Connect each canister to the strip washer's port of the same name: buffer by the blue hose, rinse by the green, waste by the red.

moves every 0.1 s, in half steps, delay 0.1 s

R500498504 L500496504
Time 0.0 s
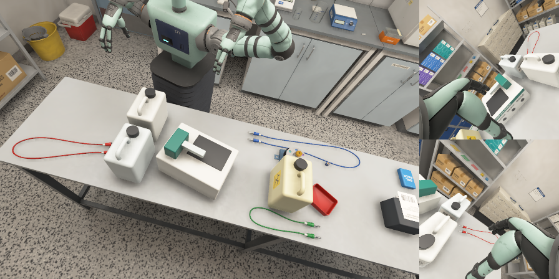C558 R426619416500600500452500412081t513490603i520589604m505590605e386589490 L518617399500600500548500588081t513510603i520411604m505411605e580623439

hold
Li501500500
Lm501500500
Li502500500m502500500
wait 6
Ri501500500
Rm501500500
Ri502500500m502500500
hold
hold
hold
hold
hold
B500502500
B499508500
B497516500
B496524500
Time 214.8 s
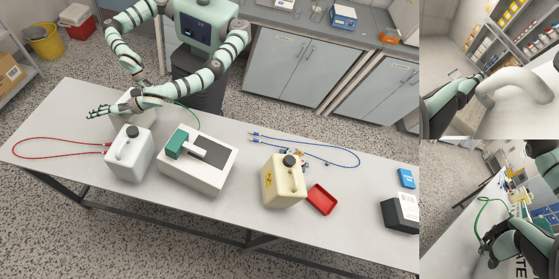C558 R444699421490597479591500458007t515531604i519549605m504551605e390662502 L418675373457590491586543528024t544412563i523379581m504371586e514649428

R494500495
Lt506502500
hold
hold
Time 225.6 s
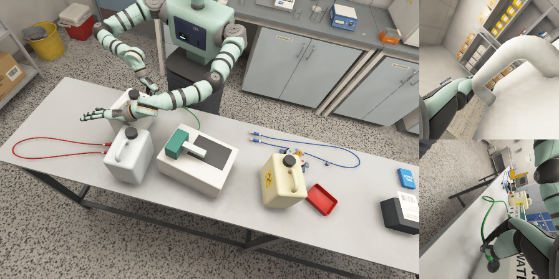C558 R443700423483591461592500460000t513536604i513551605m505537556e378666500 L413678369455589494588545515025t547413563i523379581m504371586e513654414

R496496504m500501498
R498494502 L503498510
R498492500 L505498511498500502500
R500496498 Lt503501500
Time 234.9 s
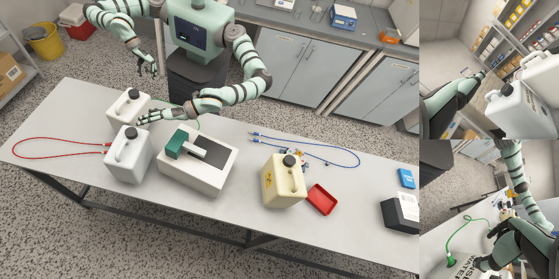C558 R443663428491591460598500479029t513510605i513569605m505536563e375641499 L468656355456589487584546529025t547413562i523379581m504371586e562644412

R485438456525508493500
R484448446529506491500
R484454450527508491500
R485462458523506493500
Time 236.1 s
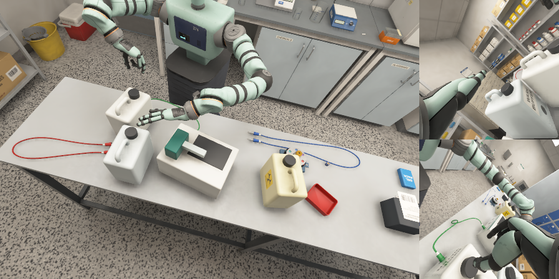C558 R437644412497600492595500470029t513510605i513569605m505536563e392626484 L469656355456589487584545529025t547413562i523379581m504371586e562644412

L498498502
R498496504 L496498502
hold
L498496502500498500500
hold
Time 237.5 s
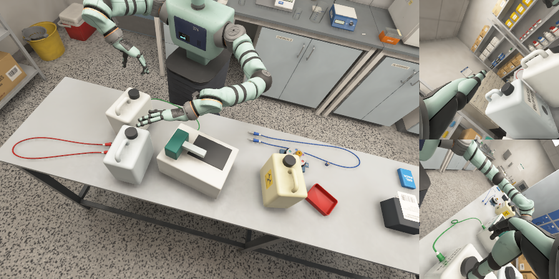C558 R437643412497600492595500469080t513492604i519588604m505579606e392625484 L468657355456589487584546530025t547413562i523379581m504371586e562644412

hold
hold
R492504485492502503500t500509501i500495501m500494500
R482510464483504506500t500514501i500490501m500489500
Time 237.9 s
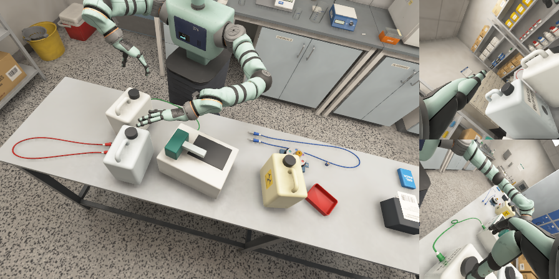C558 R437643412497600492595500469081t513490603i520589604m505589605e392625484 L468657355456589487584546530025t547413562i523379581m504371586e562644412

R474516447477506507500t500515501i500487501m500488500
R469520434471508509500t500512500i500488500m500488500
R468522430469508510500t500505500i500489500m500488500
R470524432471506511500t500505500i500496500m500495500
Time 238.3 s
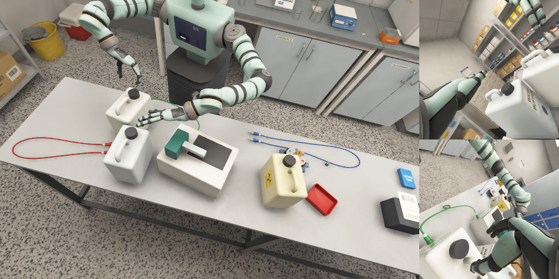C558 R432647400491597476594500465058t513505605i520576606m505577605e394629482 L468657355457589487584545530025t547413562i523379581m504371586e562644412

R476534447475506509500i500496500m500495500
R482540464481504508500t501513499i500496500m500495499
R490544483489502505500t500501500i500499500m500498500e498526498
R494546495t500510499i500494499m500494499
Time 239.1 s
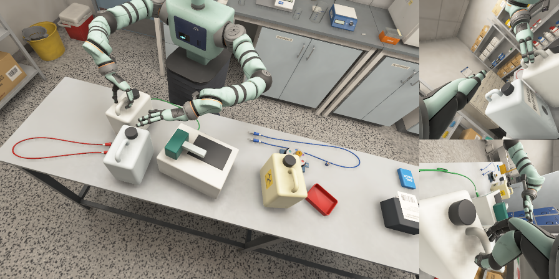C558 R426665385483589458592500461040t513514604i520567605m505567605e394641479 L468657355456589487584546530025t547413562i523379581m504371586e562644412

R500504504
hold
hold
Rt500505500i500495500m500496500
hold
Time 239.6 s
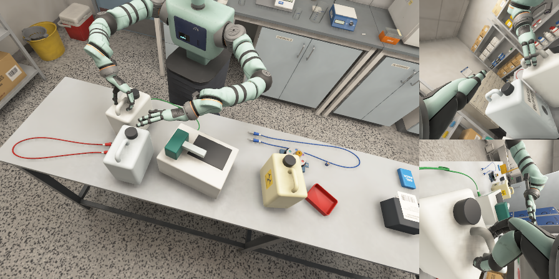C558 R426666385483589458592499461045t513511604i520568605m505568605e394642480 L468657355456589487584546530025t547413562i523379581m504371586e562644412

Rt500505500i500495500m500496500
Rt500504500i500495500m500496501
Rt500504500i500495500m500496501
Rt500504500i500495500m500495500
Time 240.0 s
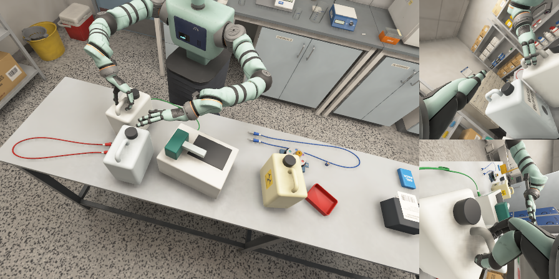C558 R426666385483589458592499461034t513516604i520562605m505563605e394642480 L468657355456589487584546530025t547413562i523379581m504371586e562644412

Rt500504500i500495500m500494500
Rt500504500i500495500m500494500
Rt500504500i500494500m500495500
Rt500504500i500494500m500494500
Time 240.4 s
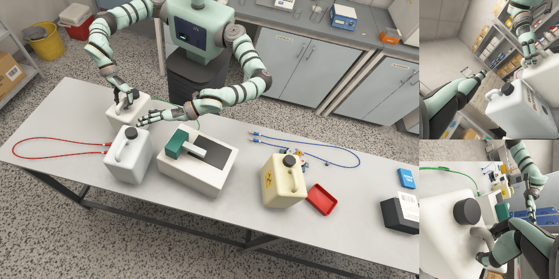C558 R426666385483589458592499461023t513520605i520556606m505557606e394642480 L468657355456589487584546530025t547413562i523379581m504371586e562644412

Rt500504500i500494500m500494500
Rt500504500i500494500m500494500
Rt500505500i500494500m500494500
Rt500505500i500494500m500494500
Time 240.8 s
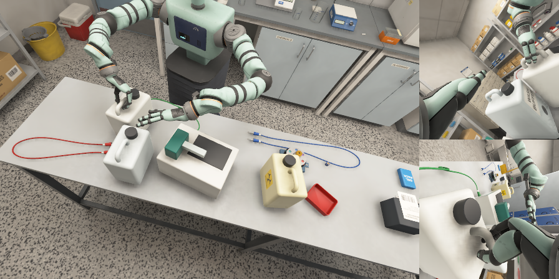C558 R426666385483589458592499461012t513525605i520549606m505550606e394642480 L468657355456589487584546530025t547413562i523379581m504371586e562644412

Rt500505500i500494500m500494500
Rt500505500i500497500
Rt500505500i499498499m500497499
Rt499505500
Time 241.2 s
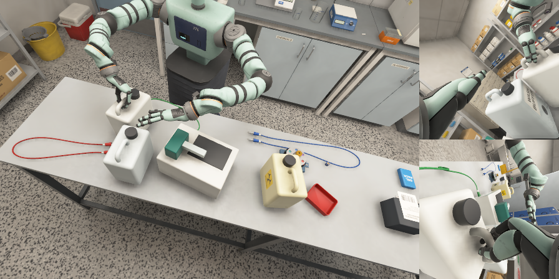C558 R426666385483589458592499462002t513530605i521547607m505543606e394642480 L468657354456589487584546530025t547413562i523379581m504371586e562644412

Rt500509497i498490497m500495498
Rt503527486i495479491m498487492
Rt507540471i491472484m497480485
Rt508541467i490471482m496479483
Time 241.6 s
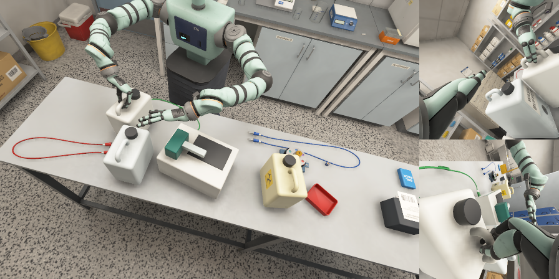C558 R427667385483589458592500461000t513535604i521545606m506541605e394642480 L468657354456589487584546530025t547413562i523379581m504371586e562644412

Rt507538469i491473483
R496490514t506536472i491474484m497482486
R497484524i491475485
R500478534500498502500
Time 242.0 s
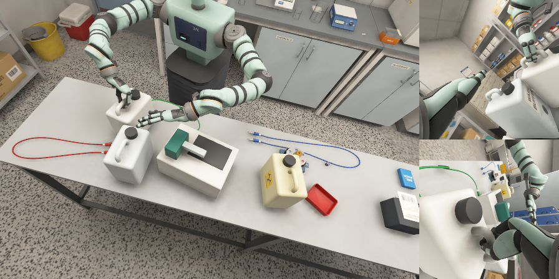C558 R426667384483589458592499461000t514538602i520542605m505538603e394642480 L468657354456589487584545530025t547413562i523379581m504371586e562644412

R506476539
R508474539
R510474537
R508474533
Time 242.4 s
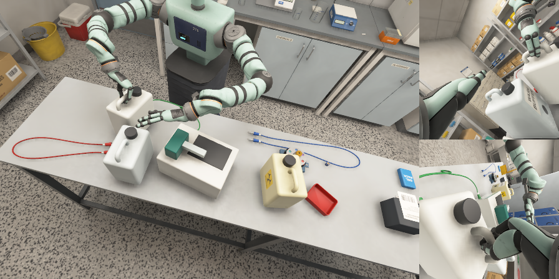C558 R427664389482589458592500461000t514538602i520542605m505536602e390640483 L468657354456589487584545530025t547413562i523379581m504371586e562644412

R507472529m498485488
R509468527
R511464525500496500500t506537470m498485488
R519462524500492498500
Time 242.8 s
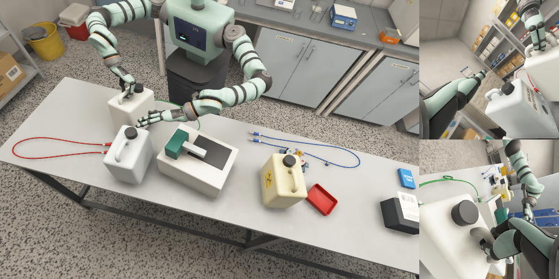C558 R428662394482589458592501461000t514538602i521543605m505536601e387639485 L468657354457589487584545530025t547413562i523379581m504371586e562644412

R533462526500484498500
R545454529500476498500
R551460526500472498500
R554472522500470498500
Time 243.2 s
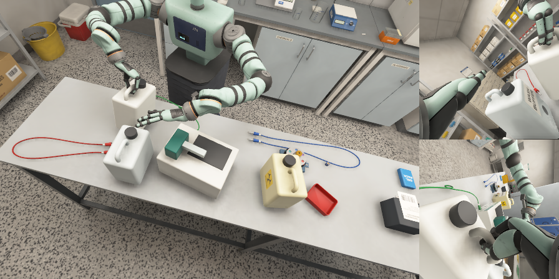C558 R434659398487589456596500472000t514539602i521543606m505536601e388638485 L467657354457589487584545530025t547413562i523379581m504371586e562644412

R552482520500468500500
R548480520502468500500
R546480519502470500500
R542480521500476498500e526500481
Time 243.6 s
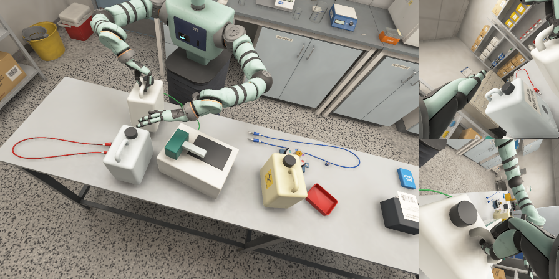C558 R446657400498589454600500496000t515539602i521543606m505536601e393639481 L468657354456589487584545530025t547413562i523379581m504371586e562644412

R530480520502482498500e522498486
R516480516502490500500e515494492
Re511494493
R499482510e509494495
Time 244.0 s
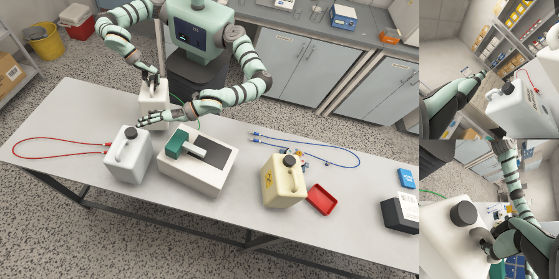C558 R453657401505589454600499510000t515539602i521544606m505536601e396640478 L468657354456589487584545530025t547413562i523379581m504371586e562644412

Re506492499
Re506492499
Re506492497
R501480512502498500500e506492499
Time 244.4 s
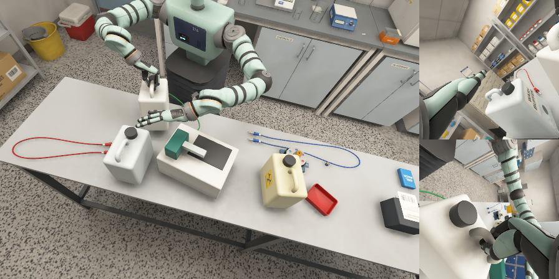C558 R453658401505589454600499510000t515539602i521543606m505536601e396641478 L468657354457589487584545530025t547413562i523379581m504371586e562644412

Re509494495
R501484510e506494499
R501492510e504498498
R501494510e504502498
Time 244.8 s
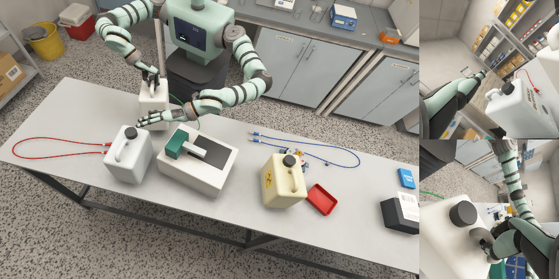C558 R453658401505589454599499511000t515539602i521543606m505536601e396641478 L468657354457589487584545530025t547413562i523379581m504371586e562644412

R499496512e502502500
R501496512e504502498
R501496510504500500500e506504499
R501494508e508502497
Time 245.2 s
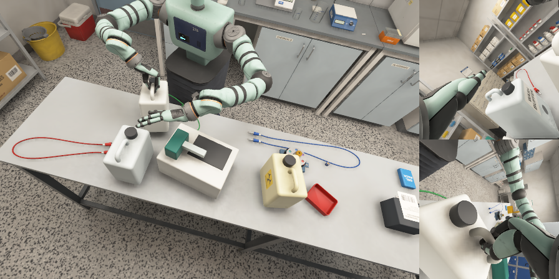C558 R453661401505589454599499511000t515539602i521543606m505536601e396643478 L468657354457589487584545530025t547413562i523379581m504371586e562644412

R502494504e508502497
R502494498e515500494
R503496492e519500492
R505496489500500502500e524496487
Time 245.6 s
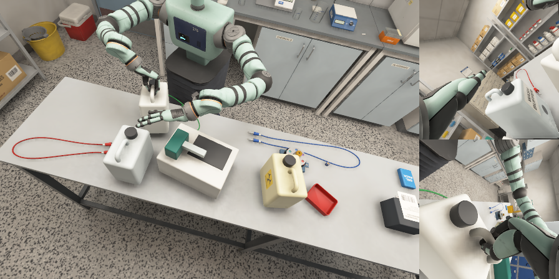C558 R453663400506589455599499510000t514539602i521543605m505536601e397644477 L468657354457589487584545530025t547413562i523379581m504371586e562644412

R506496487e526500487
R506496487e526500487
R504494486e525498489
R504494486e528494487
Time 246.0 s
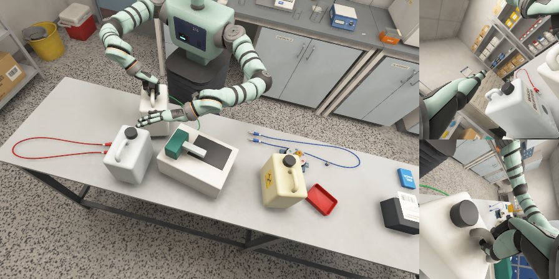C558 R454664395506590456599499510000t514538602i521542605m505536602e402644474 L468657354457589487584545530025t547413562i523379581m504371586e562644412

R503492488e527496489
R503490494e521498492
R502488500e513496495
R502488504e508494497
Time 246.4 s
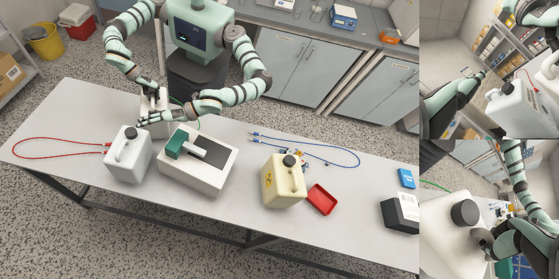C558 R454666391506590457599499511000t514538602i521542605m505537602e407644472 L468657354457589487584545530025t547413562i523379581m504371586e562644412

R502502504496500502500t504528482i493482491m498488492e504498498
Rt501509496i498495498m499496498
Rt501500500i500501500m500501500
Rt500500499i501503500m500502500
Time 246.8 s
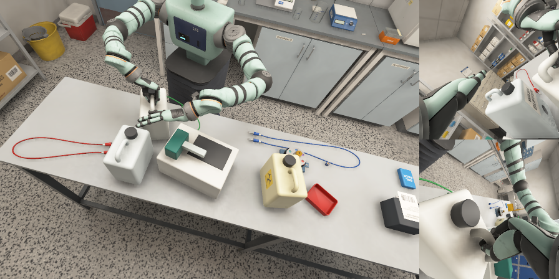C558 R454666389506590456599499511000t513536602i520540605m505536602e408643472 L468657354457589487584545530025t547413562i523379581m504371586e562644412

Rt500500499i501504500m500503500
Rt500500499i501504501m500503500
Rt500496500i500509500m500508499
Rt500488501i501514500m501518500
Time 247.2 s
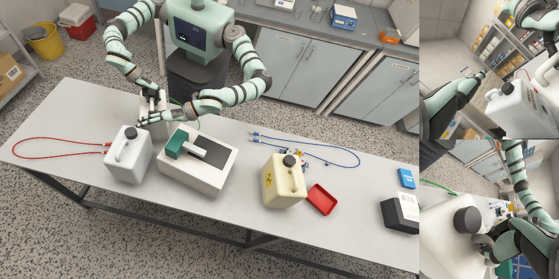C558 R454667390506589455599499511000t513531603i521544605m505541604e407643472 L468657354457589487584545530025t547413562i523379581m504371586e562644412

Rt500480501i501517500m500526500
Rt499474500i499518501m499523501
Rt499486500i498512500m499512501
Rt499497500
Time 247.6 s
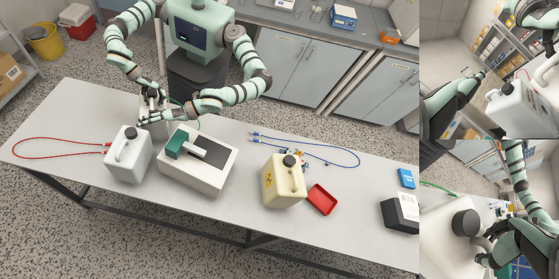C558 R455666390505589455599500511038t513512604i522562605m505565604e407643472 L468657355456589487584546530025t547413562i523379581m504371586e562644412

R498494504t500504500
R500474504
R500454504
R500438504
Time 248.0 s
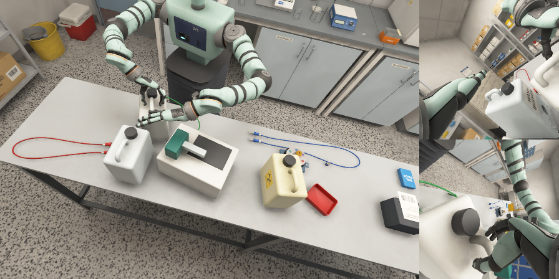C558 R455664390505589455599500511046t513509604i520568605m505569605e408642472 L468657354457589487584545530025t547413562i523379581m504371586e562644412

R500434504
R501448506
R499466506
R498482504
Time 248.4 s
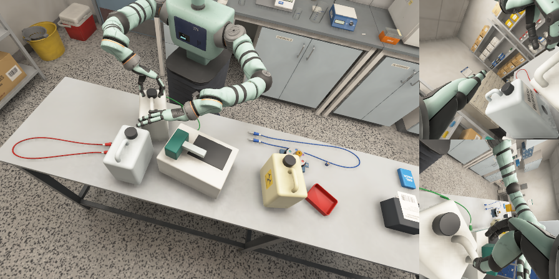C558 R455652390505589455599500511046t513510604i520568605m505569605e411635471 L468657355456589487584546530025t547413562i523379581m504371586e562644412

hold
R500496504
hold
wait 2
B502499504
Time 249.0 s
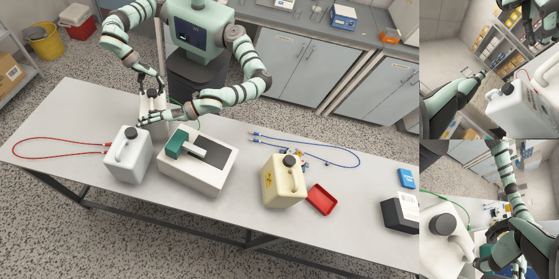C558 R455650390505589455599500511046t513510604i520568605m505569605e412633471 L468657355456589487584546530025t547413562i523379581m504371586e562644412

B507495516
B515491531
B522487545
B527484556
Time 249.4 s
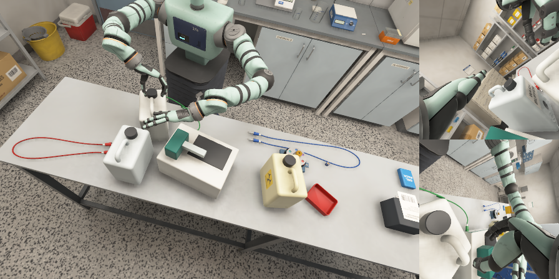C558 R459650387507589455599500516046t513510604i520568605m505569605e411633465 L474656352457589484582546534025t547413562i523379581m504371586e564644413

B531482564
B534481568
B534481568
B531483564
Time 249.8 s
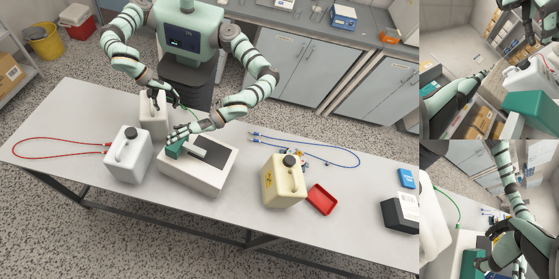C558 R473650372516589458594500534046t513510604i520568605m505569605e412633441 L494657341461589477574545549025t547413562i523379581m504371586e571644419

B528485557
B523487547
B516490534
B509494519
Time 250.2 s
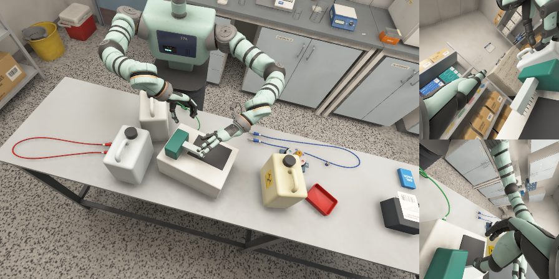C558 R489650362523589461586500550046t513510604i520568605m505569605e417633419 L516657335466589470565545561025t547413562i523379581m504371586e578644426

hold
hold
hold
hold
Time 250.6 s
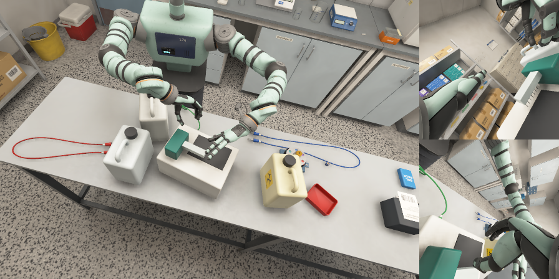C558 R492650361524589462585500553046t513510604i520568605m505569605e418633415 L520656335467589469562546563025t547413562i523379581m504371586e579644428

hold
hold
hold
hold
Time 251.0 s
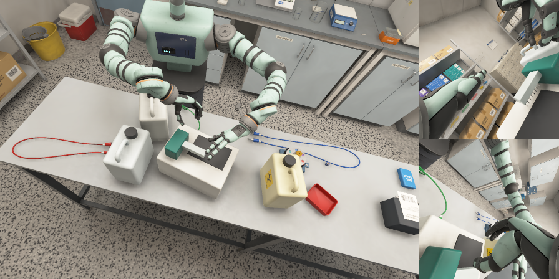C558 R492650361524589462585500553046t513510604i520568605m505569605e418633415 L520657335467589469562545564025t547413562i523379581m504371586e579644427

hold
hold
R475498493500510500500
R450498482498520500500
